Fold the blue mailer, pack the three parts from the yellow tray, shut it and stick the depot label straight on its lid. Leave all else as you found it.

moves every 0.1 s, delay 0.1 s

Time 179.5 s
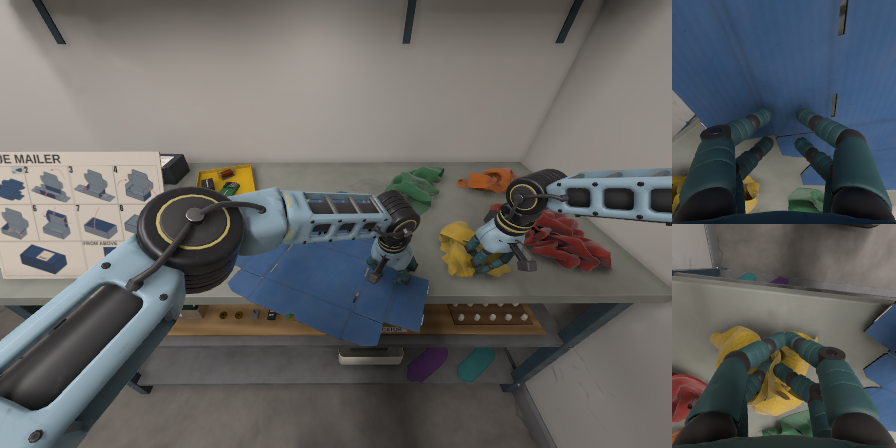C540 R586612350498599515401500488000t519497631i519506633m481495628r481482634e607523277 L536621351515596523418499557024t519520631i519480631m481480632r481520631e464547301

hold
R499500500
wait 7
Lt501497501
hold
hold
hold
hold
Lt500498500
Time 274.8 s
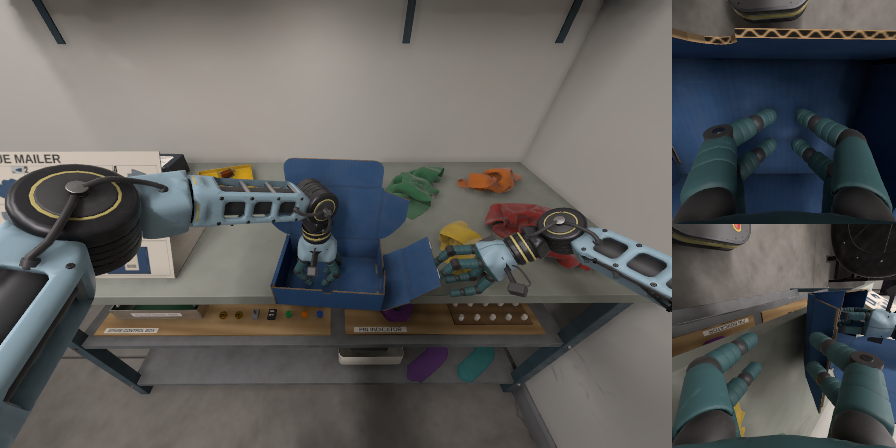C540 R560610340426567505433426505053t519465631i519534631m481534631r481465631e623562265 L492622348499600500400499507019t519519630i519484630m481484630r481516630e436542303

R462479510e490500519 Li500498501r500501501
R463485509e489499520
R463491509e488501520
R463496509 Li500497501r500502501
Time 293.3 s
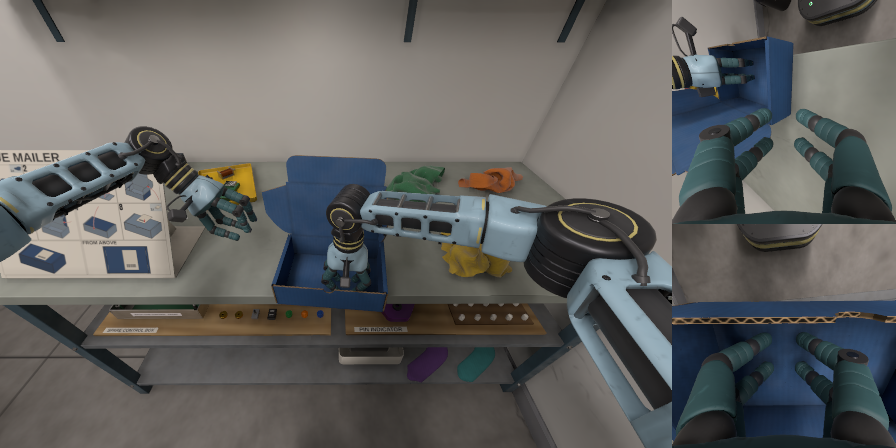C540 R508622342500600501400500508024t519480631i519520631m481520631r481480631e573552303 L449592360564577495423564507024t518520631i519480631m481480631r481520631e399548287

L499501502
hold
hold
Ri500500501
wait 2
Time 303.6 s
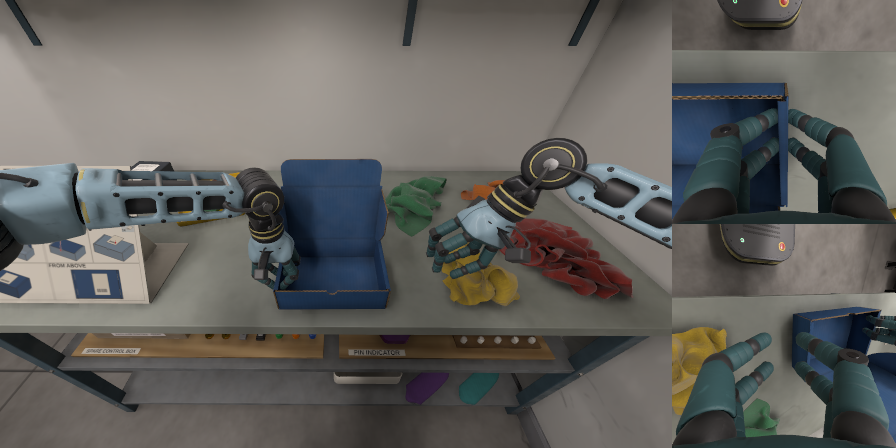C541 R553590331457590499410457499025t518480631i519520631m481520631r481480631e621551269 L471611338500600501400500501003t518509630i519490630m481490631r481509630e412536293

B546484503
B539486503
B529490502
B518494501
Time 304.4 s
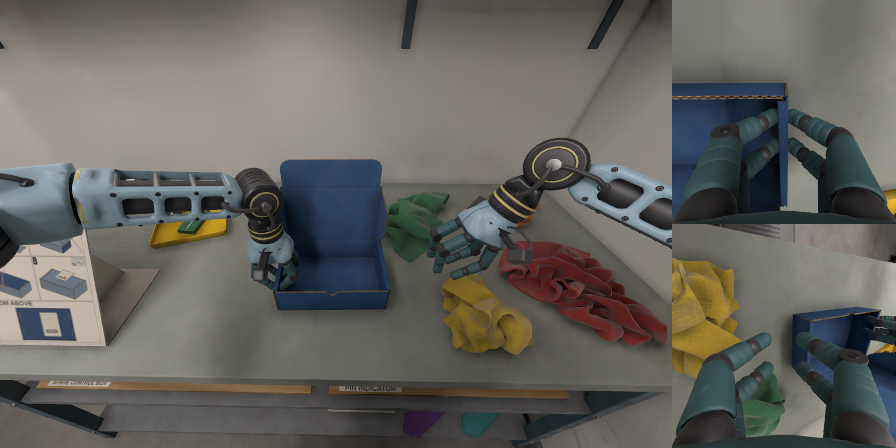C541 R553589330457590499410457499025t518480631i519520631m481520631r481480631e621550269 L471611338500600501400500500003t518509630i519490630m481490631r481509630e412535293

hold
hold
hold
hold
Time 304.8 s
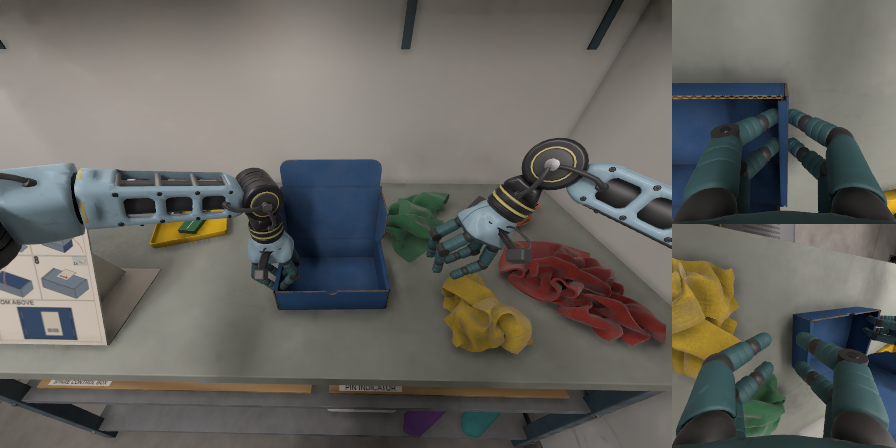C541 R553589330457590499410457499025t518480631i519520631m481520631r481480631e621551269 L471611338500600501400500500004t518509630i519489630m481490631r481510630e412535293

Lt500485493i500523487m500524487r500477487
Lt500497499i500506498m500506498r500494498
Lt500502500i500498500m500498500r500502500
Lt500503500i500496500m500496500r500503500
L499500499t500505500i500494500m500494500r500506500
Lt500507500i500494500m500494500r500506500
Li500496500
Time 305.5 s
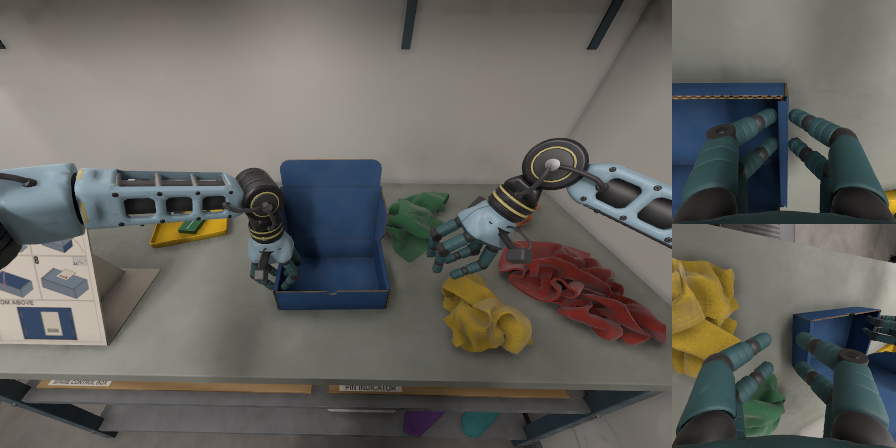C541 R553589330457590499410457499025t518480631i519520631m481520631r481480631e621550269 L471612338500600500400500500015t518515630i519484631m481484631r481515631e412535293

hold
L500497499t500501501
L500492499
L500484499
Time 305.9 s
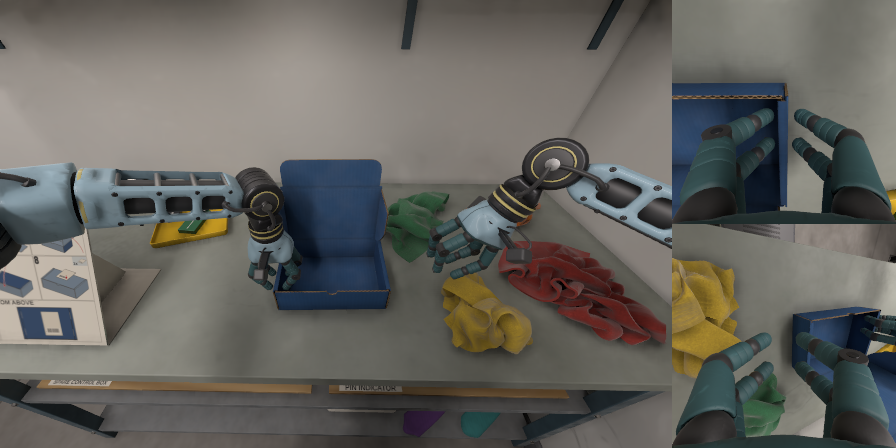C541 R553589330457590499410457499025t518480631i519520631m481520631r481480631e621550269 L471611338500600500400500500020t518518631i519482630m481482631r481518631e412535293

L499473499
L493466500i500500501
L474466505500501500500
L454472512501505501500
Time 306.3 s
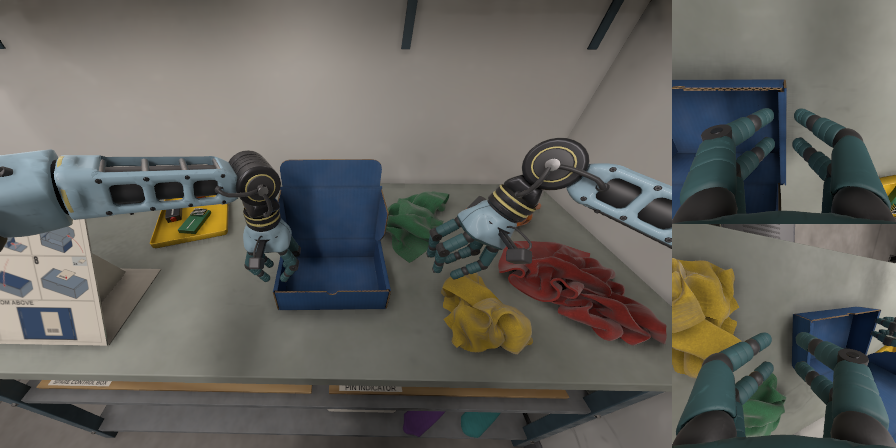C541 R553589330457590499410457499025t518480631i519520631m481520631r481480631e621550269 L469601338500600501400500500020t518518631i519481631m481482631r481518631e409532291

L442480521502516503500
L438488528503527505500
L438494535504534507500
L439499539505536508500
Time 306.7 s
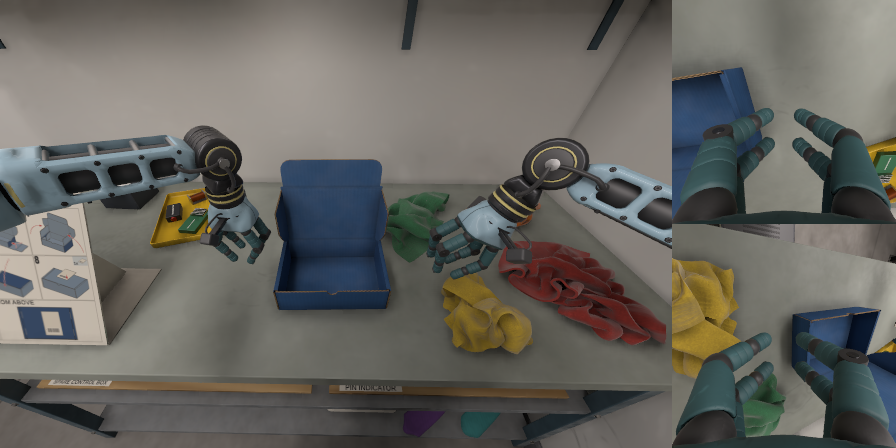C541 R553589330457590499410457499025t518480631i519520631m481520631r481480631e621550269 L450596347497600504403497524020t518518631i519482631m481482631r481518631e402533286

L441502542505535508500
L442505543505535507500
L443508545505535507500e503511506
L444512547506536508500e507512509
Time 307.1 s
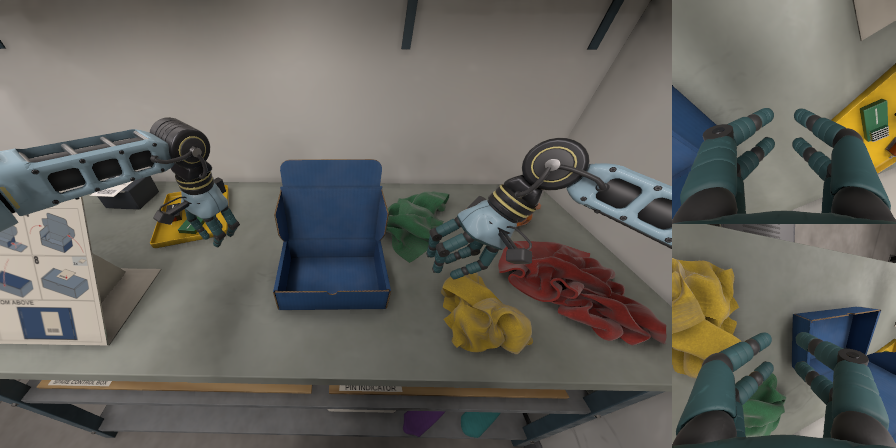C541 R553589330457590499410457499025t518480631i519520631m481520631r481480631e621550269 L430597362493599511421488560020t518518631i519482631m481482631r481518631e401537286

L447515547506537508500
L452517545506537508500
L462518538506533507500
L473516529505527506500
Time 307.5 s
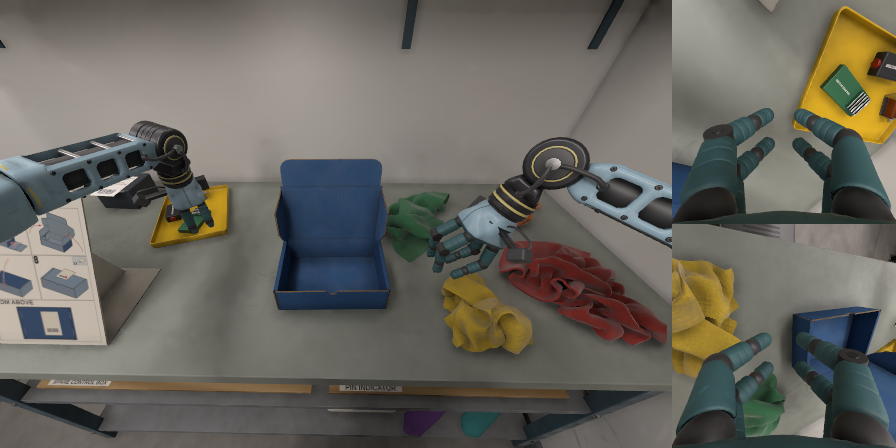C541 R553589330457590499410457499025t518480631i519520631m481520631r481480631e621550269 L414602377492598519452480585020t518518631i519482631m481482631r481518631e405542290

L483513519505520505500
L490509512504514504500
hold
hold
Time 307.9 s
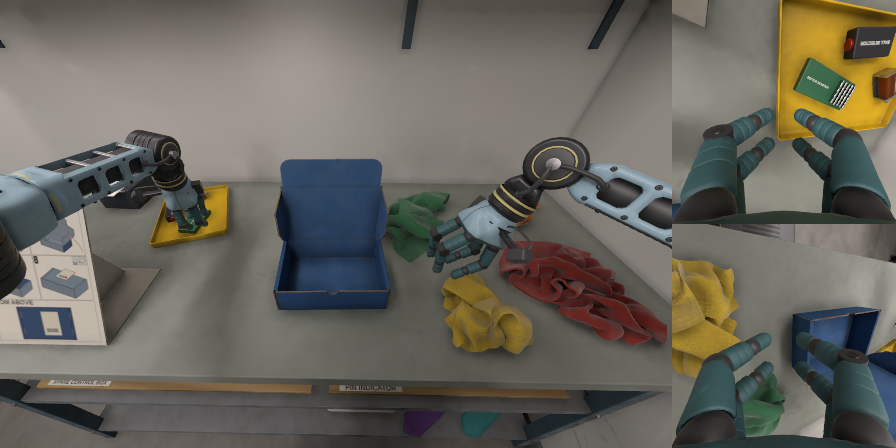C541 R553589330457590499410457499025t518480631i519520631m481520631r481480631e621550269 L409606382492597524470475592020t518518631i519482631m481482631r481518631e407545292

hold
hold
L500500499500500500500
hold
L501504499t500498499i500503499m500502499r500499500
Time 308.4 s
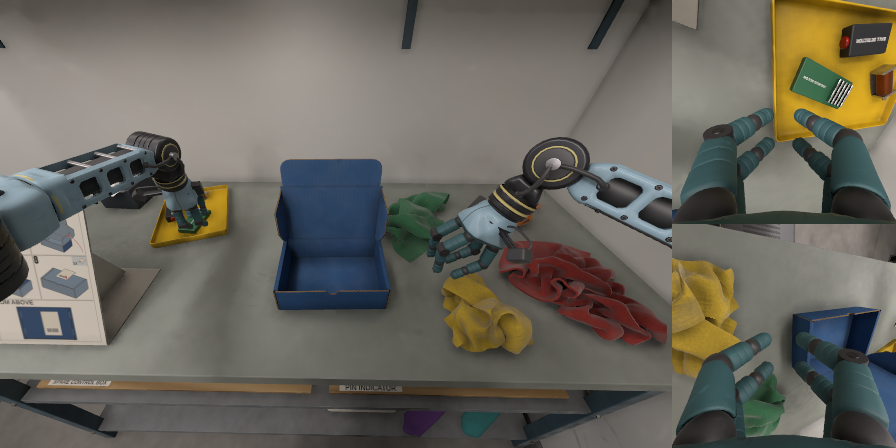C541 R553589330457590499410457499025t518480631i519520631m481520631r481480631e621550269 L409606383492597525471474592020t518518631i519482631m481482631r481518631e407545292

L502515499t500495498i500508497m500507498r500494498
L503527500t500499500i500502499m500501500r500499500
L502533500t500496499i500506498m500506498r500495498
L501533499t500502501i500497501m500498501r500502501
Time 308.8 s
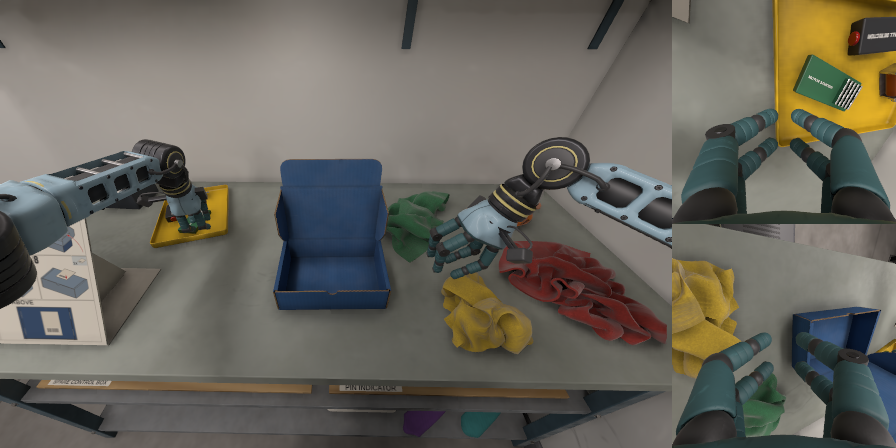C541 R553589330457590499410457499025t518480631i519520631m481520631r481480631e621550269 L410613383492597524471474592013t518515630i519486630m481485630r481515630e408549293

L500526499
L500518498
hold
hold
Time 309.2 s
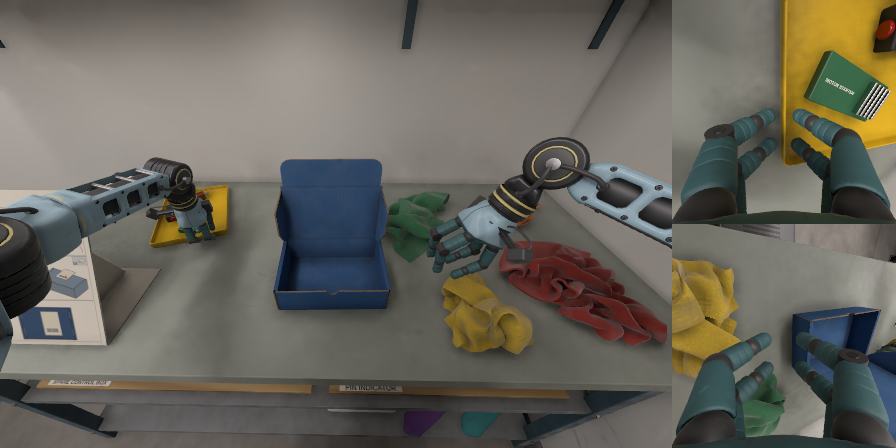C541 R553589330457590499410457499025t518480631i519520631m481520631r481480631e621550269 L410621383492597525471474592017t518517631i519484631m481484631r481516631e408552294

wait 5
L501499498
hold
hold
hold
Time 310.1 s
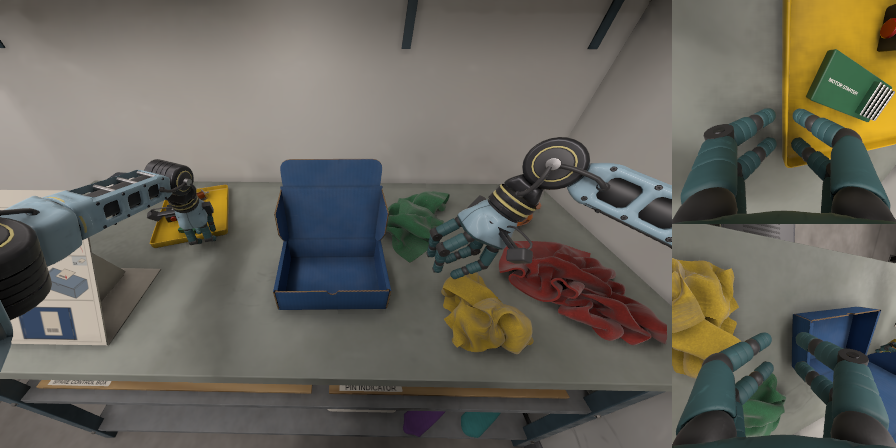C541 R553589330457590499410457499025t518480631i519520631m481520631r481480631e621550269 L410621383492597525471474592017t518517631i519484631m481484631r481516631e408552294

Lt500495500i500504500m500505500r500496500
hold
Lt500495500r500496500
Lt500495500i500504500m500505500r500496500
Lt500495500i500504500m500505500r500496500
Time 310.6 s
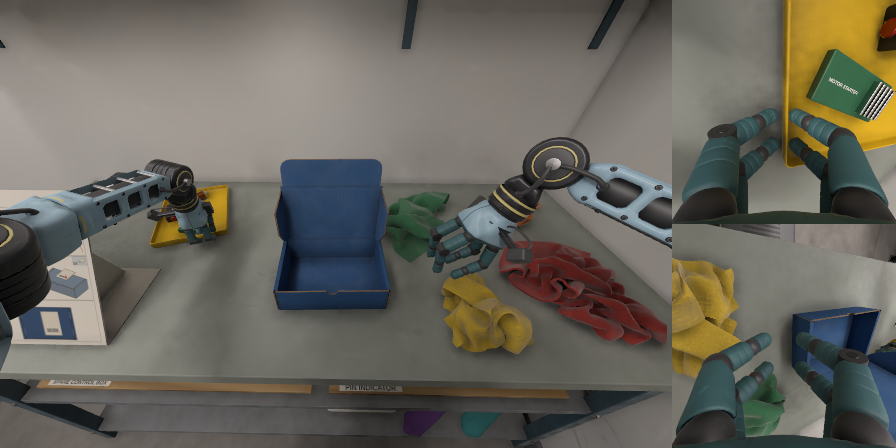C541 R553589330457590499410457499025t518480631i519520631m481520631r481480631e621550269 L410621383492597525471474592009t518512631i519487631m481488631r481513631e408552294

Lt500499500i500504500m500505500r500496500
Li500504500m500505500r500496500
Li500504500m500501500r500496500
Lt500501500i500504501m500499500r500501500
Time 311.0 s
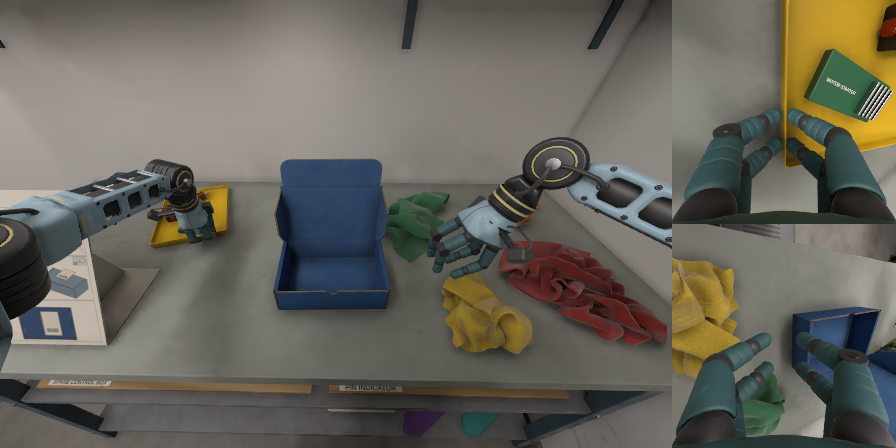C541 R553589330457590499410457499025t518480631i519520631m481520631r481480631e621550269 L410621383492597525471474592002t518510631i519492631m481492632r481509632e408552294

Lt500498499i500501500m500503499r500498499
Lt500492497i500509495m500512495r500489495
Lt500486494i500517490m500521490r500480490
L501499498t500484492i500522486m500524486r500476486
L506499496i500521488
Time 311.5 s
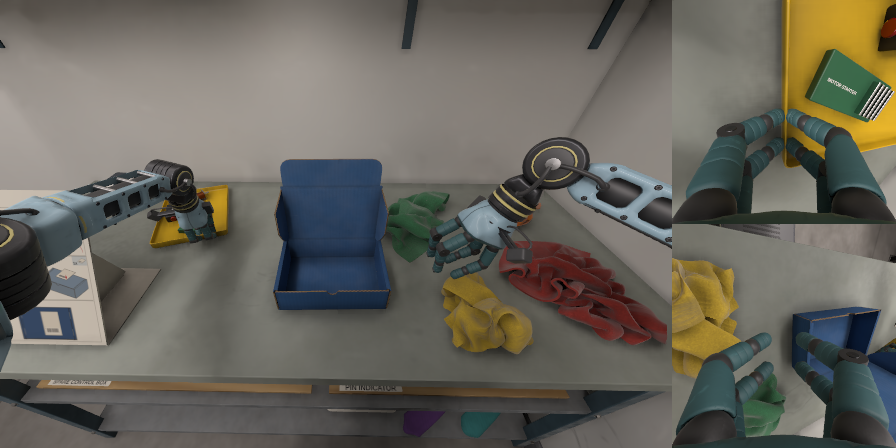C541 R553589330457590499410457499025t518480631i519520631m481520631r481480631e621550269 L410621383492597525471474592000t518508631i519494630m481494631r481508631e408552294

L512499493
L521499489
L529498483m500522487
L537498476
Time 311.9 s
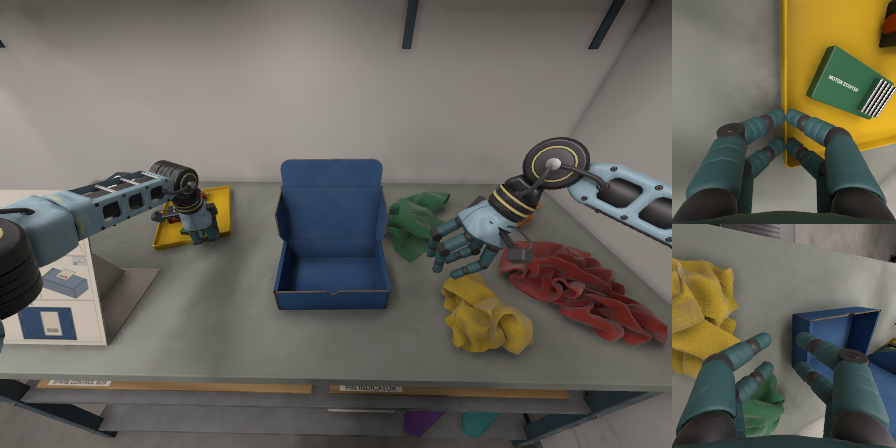C541 R553589330457590499410457499025t518480631i519520631m481520631r481480631e621550269 L416621380492597525471474592000t518508630i519494630m481495630r481508631e406550292

L540498469
L539499463e488486490
L537499459
L534498456498501499500
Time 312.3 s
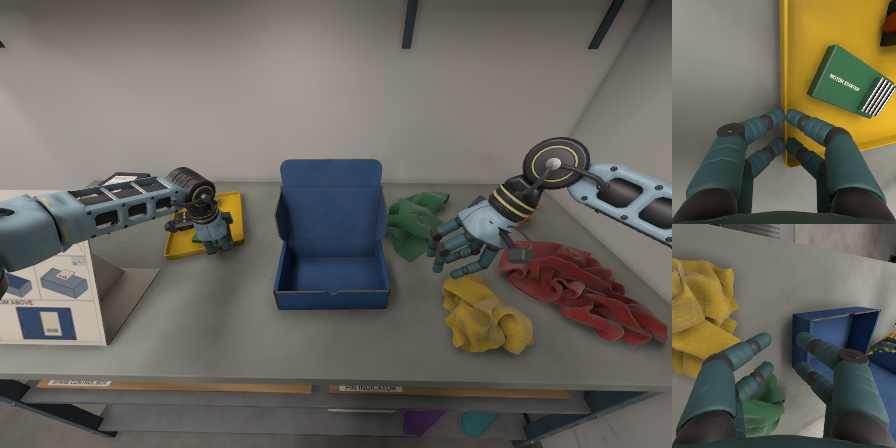C541 R553589330457590499410457499025t518480631i519520631m481520631r481480631e621550269 L429621369492596525471474592000t518508630i519494630m481495630r481508631e402546289

L531498454497501499500
L527498453496500498500
L525499451495500498500
L522499450495500498500
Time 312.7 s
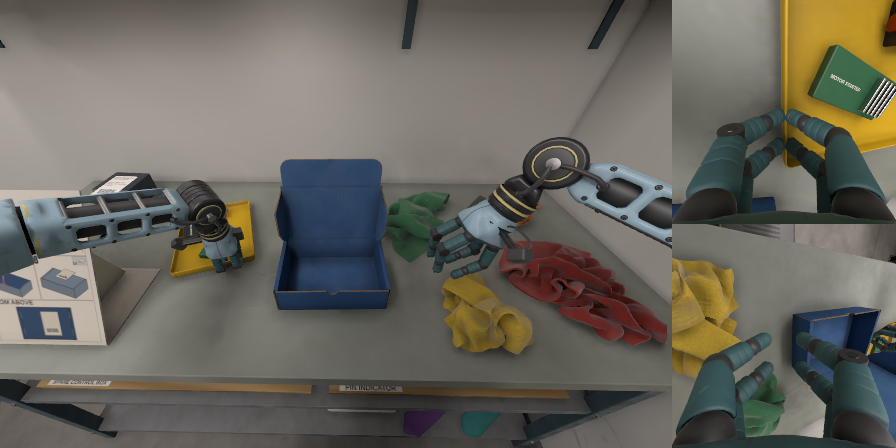C541 R553589330457590499410457499025t518480631i519520631m481520631r481480631e621550269 L439621354493597522471477593000t518508630i519494630m481495631r481508631e397543284

L520499449495500499500e489494488
L517499448495500499500
L515499448495500499500i500519489r500476487
L514499447495500498500
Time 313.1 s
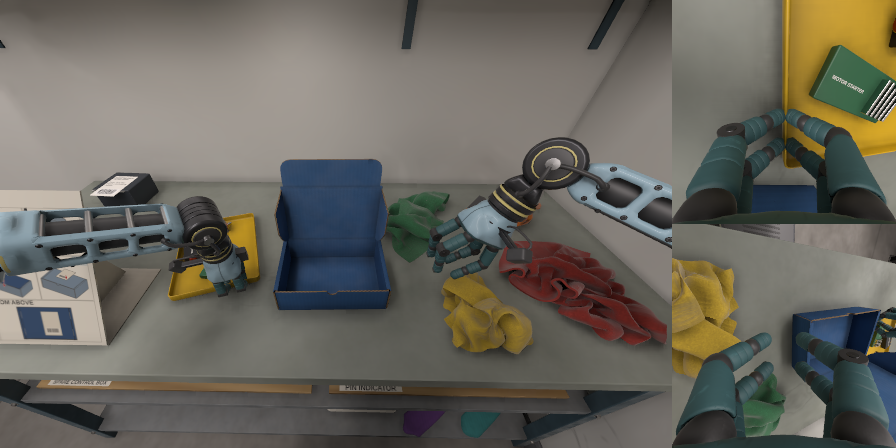C541 R553589330457590499410457499025t518480631i519520631m481520631r481480631e621550269 L445621337495598517471482594000t518508630i519494630m481495631r481508631e393542280

L512499448495500498500
L509499452495500498500
L507499459495499499500
L505499469495499499500e496498494
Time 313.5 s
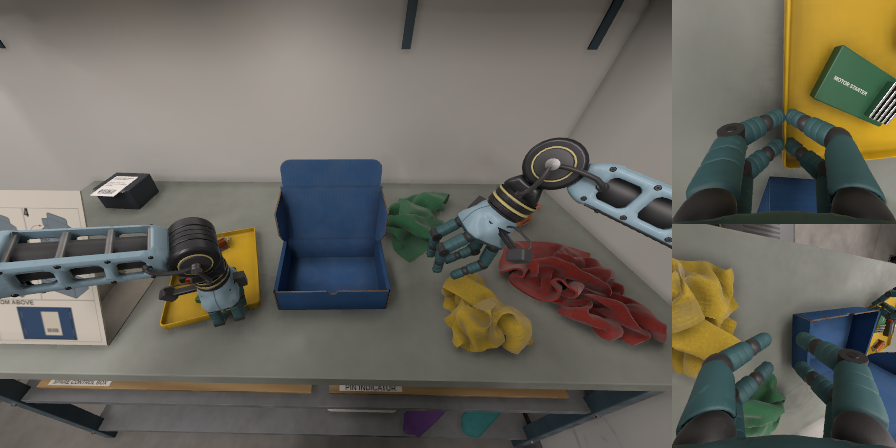C541 R553589330457590499410457499025t518480631i519520631m481520631r481480631e621550269 L448621321497599512471487595000t518508630i519494630m481494631r481507631e389543275

L504499479496500499500
L502499488
hold
hold
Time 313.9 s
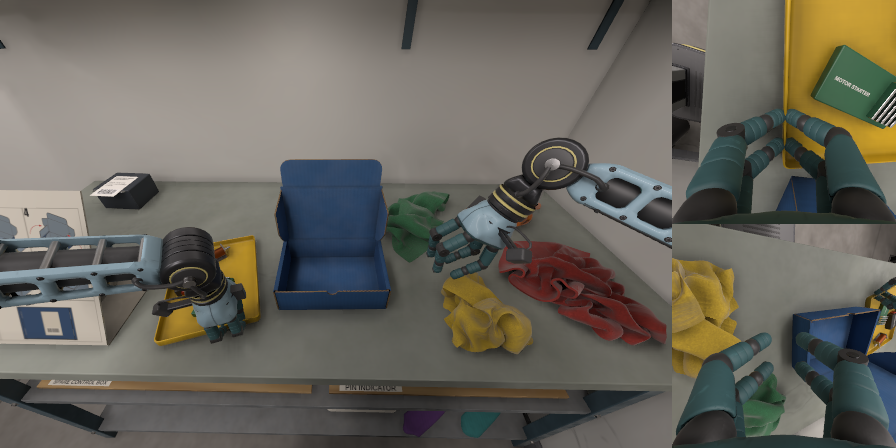C541 R553589330457590499410457499025t518480631i519520631m481520631r481480631e621550269 L449621316498600509471491595000t518508630i519494630m481494631r481507631e388542274

Lm500524486r500478487
hold
Lt500488494i500517491m500522488r500480489
Lt500494497i500508496m500510495r500490495
L500498499t500501500i500499500m500499500r500501500
L500495499t500503500i500497500m500497500r500503500
L500491499t500504500i500496500m500496500r500504500
L500482499t500513500i500486500m500485499r500513500
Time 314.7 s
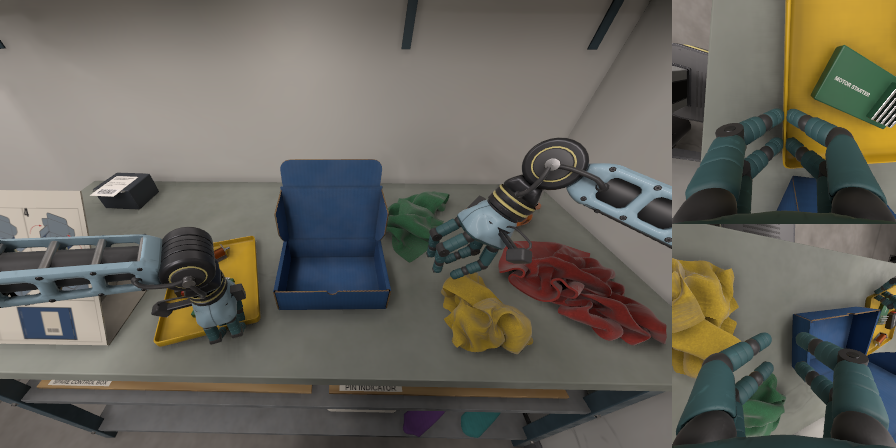C541 R553589330457590499410457499025t518480631i519520631m481520631r481480631e621550269 L450620316498600508471491595002t518510630i519492630m481491631r481510631e388542274

L499474499500499500500t500524501i500475501m500474500r500524500
L498465500499494500500t500525501i500473501m500473500r500526500
L496459502499486499500t500517500i500480500
L493458505499476499500
